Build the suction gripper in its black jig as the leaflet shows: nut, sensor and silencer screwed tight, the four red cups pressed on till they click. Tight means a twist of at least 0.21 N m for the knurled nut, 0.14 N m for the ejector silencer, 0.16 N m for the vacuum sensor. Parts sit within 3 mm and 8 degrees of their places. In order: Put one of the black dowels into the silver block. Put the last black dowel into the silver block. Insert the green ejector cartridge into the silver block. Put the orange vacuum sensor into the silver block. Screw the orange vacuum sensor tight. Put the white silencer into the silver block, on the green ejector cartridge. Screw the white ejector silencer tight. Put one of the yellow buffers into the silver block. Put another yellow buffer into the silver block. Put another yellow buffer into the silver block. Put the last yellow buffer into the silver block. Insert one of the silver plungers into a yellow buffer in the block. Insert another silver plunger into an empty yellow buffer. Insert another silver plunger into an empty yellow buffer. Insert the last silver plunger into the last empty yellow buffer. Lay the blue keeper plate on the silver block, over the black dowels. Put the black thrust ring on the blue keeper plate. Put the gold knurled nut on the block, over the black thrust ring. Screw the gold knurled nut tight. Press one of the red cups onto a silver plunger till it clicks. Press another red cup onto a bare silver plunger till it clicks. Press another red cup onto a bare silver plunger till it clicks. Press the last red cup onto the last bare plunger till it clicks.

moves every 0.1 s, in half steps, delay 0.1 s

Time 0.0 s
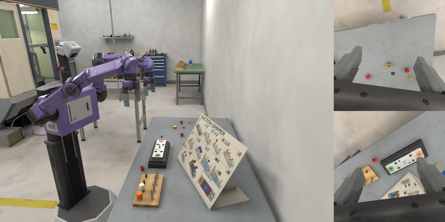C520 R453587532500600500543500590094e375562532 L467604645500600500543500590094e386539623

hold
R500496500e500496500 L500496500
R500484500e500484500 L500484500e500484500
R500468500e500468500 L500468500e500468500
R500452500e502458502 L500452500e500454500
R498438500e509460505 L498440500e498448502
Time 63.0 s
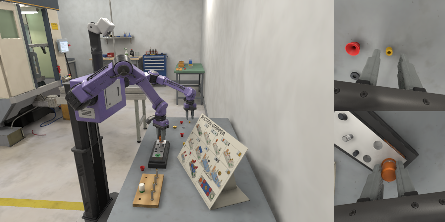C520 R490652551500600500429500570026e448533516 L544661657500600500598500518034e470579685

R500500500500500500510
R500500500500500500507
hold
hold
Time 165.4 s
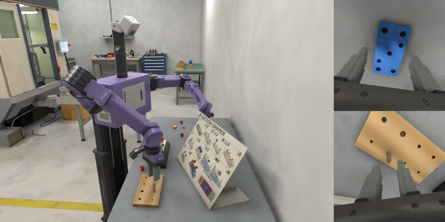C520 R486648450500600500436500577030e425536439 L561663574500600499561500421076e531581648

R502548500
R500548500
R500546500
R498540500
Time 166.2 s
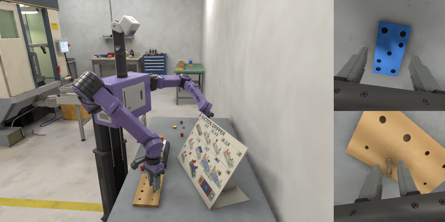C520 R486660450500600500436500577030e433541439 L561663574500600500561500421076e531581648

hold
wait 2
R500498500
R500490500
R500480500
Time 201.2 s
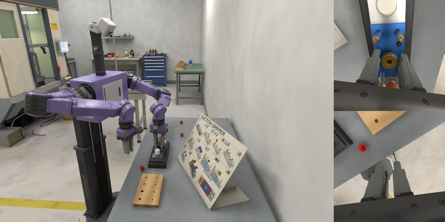C520 R454633480500600500454500411018e380558445 L489650530500600500405500532034e493600614

L500500502500434500500e505490503
L500500502500396500500
L498502500500376500500e508480501
L500500500500370500500e508476501
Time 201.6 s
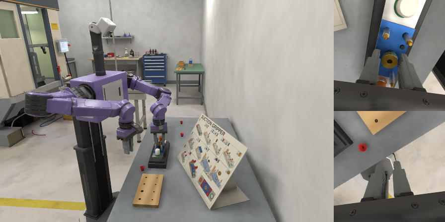C520 R454633480500600500454500411018e380558445 L489650531500600500402500481034e494597614

L500500500500370500500
L500498500500370498500e508474499
L500500500500370500500
L498500500500370500500e506478497
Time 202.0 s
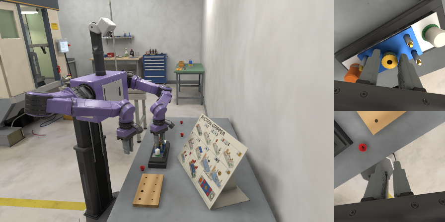C520 R454633480500600500454500411018e380558445 L488650530500600500445500416034e496592614

L500498500500370500500
L500500500502370500500e504476497
L500498500502370500500
L500500500500370500500e503476495
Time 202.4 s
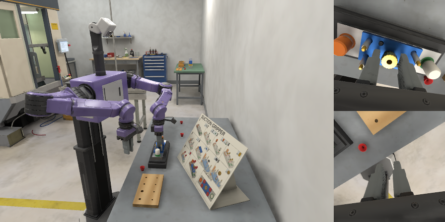C520 R454632480500600500454500411018e380558445 L488650530500600500522500402034e497587614

L500500500500370500500
L500500500500370500500e504474497
L500498500500370500500e503470495
L500498500500370500500e501474496
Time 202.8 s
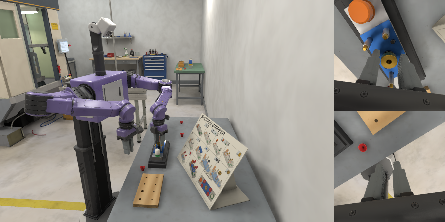C520 R454633480500600500454500411018e380558445 L488650530500600500585500448034e497582613

L500498500500370500500
L500500500500370500500e501466494
Re500506500 L500500502500370500500e497470492
L500500502500370502500
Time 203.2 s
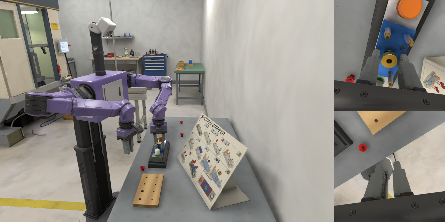C520 R454633480500600500454500411018e379559445 L488651530500600500597500525034e498577612

L500496500500370500500e499468494
L500502500500370500500
L500500500500370500500e497470490
L500500500500370500500
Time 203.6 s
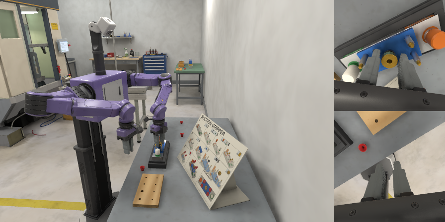C520 R454632480500600500454500411018e380558445 L488650530500600500550500587034e497570610

L500498500500370500500e492462489
Re496502501 L500498500500370500500e492462487
L500500500500370500500
L500498500500394500500e492470489
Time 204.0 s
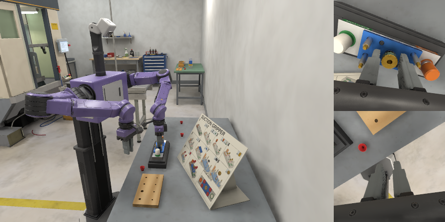C520 R454632480500600500454500411018e380558445 L489650530500600500472500596034e496564608

L500498500500436500500
hold
hold
L500500500500502500481
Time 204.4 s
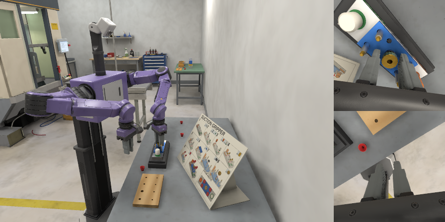C520 R454633480500600500454500411018e380558445 L489650530500600500447500585034e495561607

hold
hold
hold
L500500500500524500500
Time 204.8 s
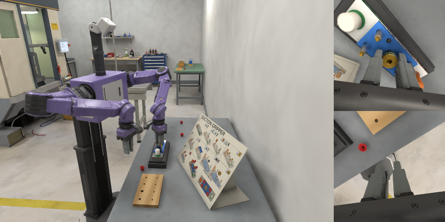C520 R454632480500600500454500411018e380558445 L488650530500600500447500585027e495562607

L500500500500566500500e505518509
L500500500500604500500
L500500500500624502500e511542517
L500500500500630502500
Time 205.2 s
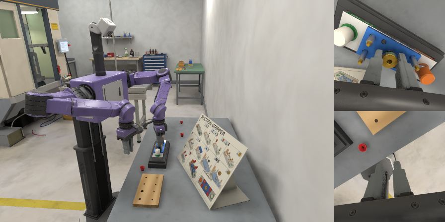C520 R454632480500600500454500411018e380558445 L488650530500600500496500600027e496565608

L500500500498630502500e508542513
L500500500498630500500e506536511
L500500500498630500500e506540511
L500500500500630500500
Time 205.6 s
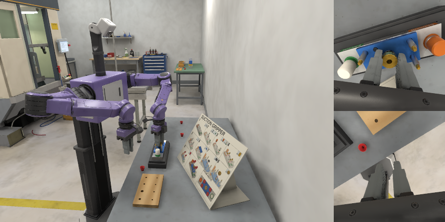C520 R454632480500600500454500411018e380559445 L488650530500600500569500572027e497572611

L500500500500630500500e501540510
Re502500500 L500502500500630500500
L500502500498630502500
L500502500500630502500
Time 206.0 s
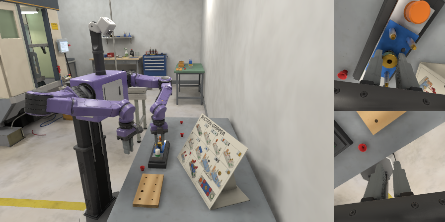C520 R454633480500600500454500411018e380558445 L489650530500600500600500501027e497579612

L500502500500630502500e499526504
R500500500 L500502500500630500500e497532507
L500502500500630500500
L500502500500630502500e497530507
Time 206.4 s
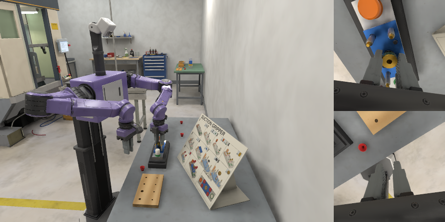C520 R454632480500600500454500411018e380558445 L489650530500600500570500429027e497584613

L500502500500630502500e497530505
L500502500500630502500e495534505
L500502500500630500500
L500502502498630500500e494528503
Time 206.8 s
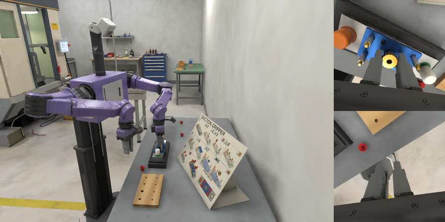C520 R454632480500600500454500411018e380558445 L489650530500600500498500400027e496589614

L500502502498630500500e494528503
L500502502500630500500e492534503
L500502502500630500500
L500502502500630502500e490532501
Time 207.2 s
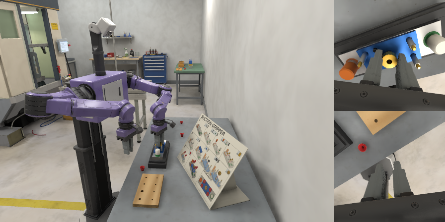C520 R454633480500600500454500411018e380559445 L489650530500600500427500431027e495594614

L500502502500632502500
L500502502500632502500e490528501
L500502502498630502500
L500502502498606502500e492524501
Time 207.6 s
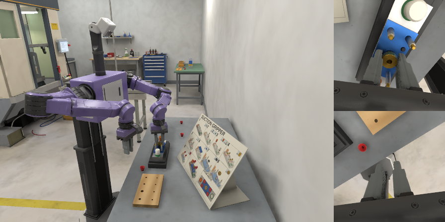C520 R453633480500600500454500411018e380558445 L489650530500600500400500505027e494598614

L500502502500564502500
hold
hold
L500502502500500500500
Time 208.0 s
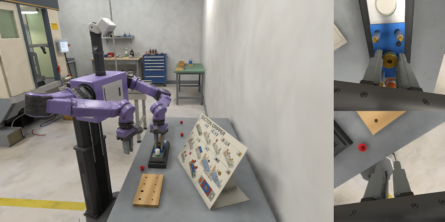C520 R454633480500600500454500411018e380559445 L489650530500600500406500533027e493600614

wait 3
L500502502500498500510
L500502502500498500507
hold
hold
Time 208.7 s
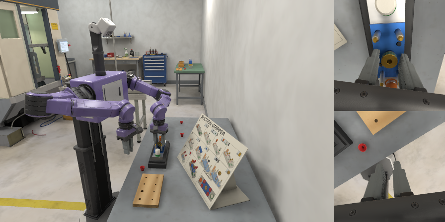C520 R454633480500600500454500411018e380559445 L489651531500600500405500532034e493600614

L498498500500476500500
L498498498500434500500e504488499
L500498500500396500500
L500500500500376500500e508478499
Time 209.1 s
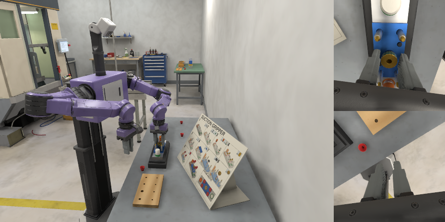C520 R454633480500600500454500411018e380558445 L488650530500600500401500510034e494598614

L500500500500370500500e508476499
L500500500500370500500e506480497
L500498500500370500500
L500500500502370500500e508472499
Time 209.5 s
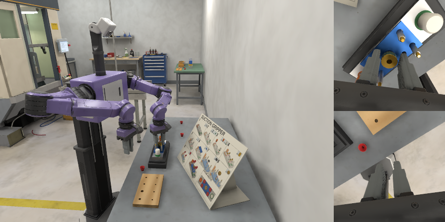C520 R454632480500600500454500411018e380558445 L489650530500600500423500437034e495594614

L500500500500370500500e508472497
L500500500500370500500e506476497
L500498500500370500500e506472499
L500498500500370500500e506472497
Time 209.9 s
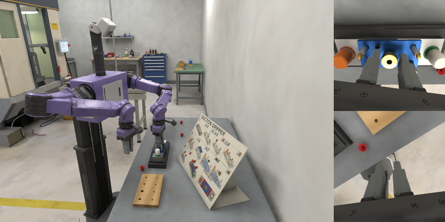C520 R454633480500600500454500411018e380558445 L489651530500600500492500400034e496589614

L500500500500370500500e503474495
L500500502500370500500
L500500500500370502500e503470495
L500500500500370500500e503472495
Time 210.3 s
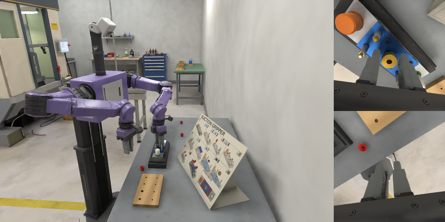C520 R454632480500600500454500411018e380558445 L489651530500600500566499425034e497584613

L500500500500370500500
L500498500502370500500e501470494
L500498500500370502500
L500498500500370502500e501470494
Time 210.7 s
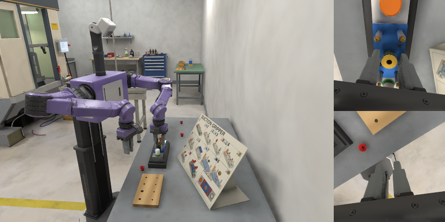C520 R454633480500600500454500411018e380558445 L489651530500600500600500495034e497578612

Re500498500 L500500502500370500500e499468494
L500500502500370500500
L500498500500370500500e496464488
Re500500500 L500500500500370500500e497468490
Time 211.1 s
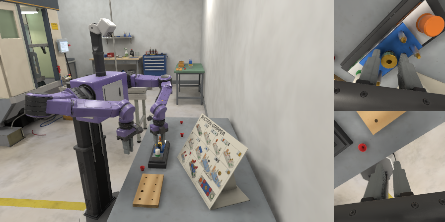C520 R454632480500600500454500411018e380558445 L489650530500600500573500568034e497572611

L500500500500370500500
L500498500500370500500e494464489
L500500500500370500500
L498498500500370500500e492468487
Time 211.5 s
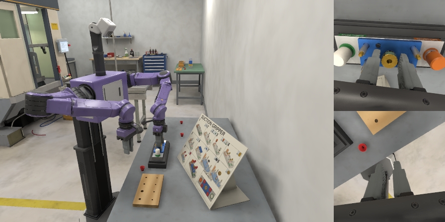C520 R454633480500600500454500411018e380558445 L489651530500600500502500600034e496566609

L500498500500394500500
L500500500500436500500
hold
L500500500
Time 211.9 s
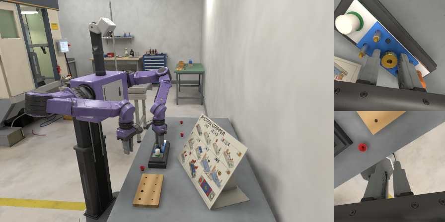C520 R454633480500600500454500411018e380558445 L489651530500600500447500585034e495562607

L500498500500500500481
hold
L500500500
hold
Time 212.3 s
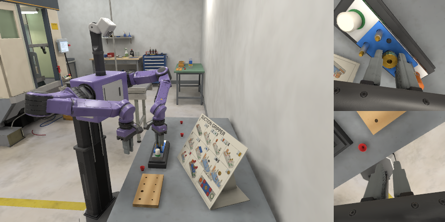C520 R454633480500600500454500411018e380558445 L489651530500600500447500585027e495562607

L500500500500524500500
L500500500500568502500e508524511
L500500500500606502500
L500500500500626502500e511542517
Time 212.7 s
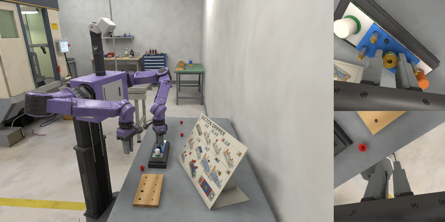C520 R454632480500600500454500411018e380558445 L489651530500600500477500597027e496565608

L500500500500628500500
L500500500500630500500e506538513
L500500500500630500500e506540515
L500500500498630500500
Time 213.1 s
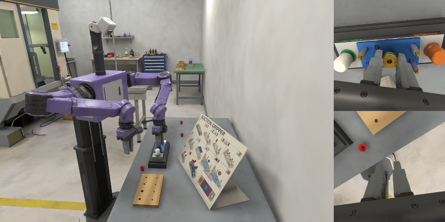C520 R454633480500600500454500411018e380558445 L489651530500600500553500585027e497572610

L500500502498630500500e504536512
L500500502500630500500
L500500502500630500500e501534506
L500500502500630500500e499534508
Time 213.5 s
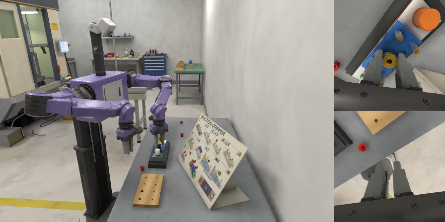C520 R454633480500600500454500411018e380559445 L489651530500600500598500521026e498577612

L500500502500630502500e499536506
L500500502500630500500e499532504
L500500502500630500500e499530504
L500500502500630500500e497532505
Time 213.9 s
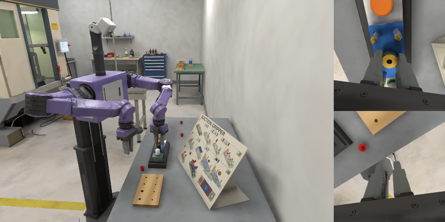C520 R454633480500600500454500411018e380559445 L489651530500600500583500444026e497583613

L500500500500630500500
L500500500500630500500e494530503
L500500500500630500500
L500500500500630500500e494530503
